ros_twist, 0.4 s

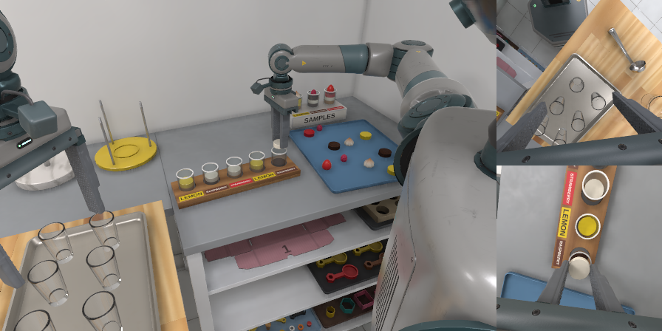R 449 -578 108, 0 0 -100, 72 -69 0, 41. L 552 112 315, 0 0 -100, 0 100 0, 128. Base. Camera 182 308 637, 33 -76 -56, -93 -37 -4

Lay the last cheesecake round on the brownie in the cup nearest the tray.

right_twist: {linear: {x: 0.002, y: 0.001, z: -0.001}, angular: {x: 0.00, y: 0.00, z: 0.00}}
right_gripper: {position: 0.040}
left_twist: {linear: {x: -0.001, y: 0.000, z: 0.000}, angular: {x: 0.00, y: 0.00, z: 0.00}}
left_gripper: {position: 0.128}
cmd_vel: {linear: {x: 0.000, y: 0.000}, angular: {z: 0.000}}
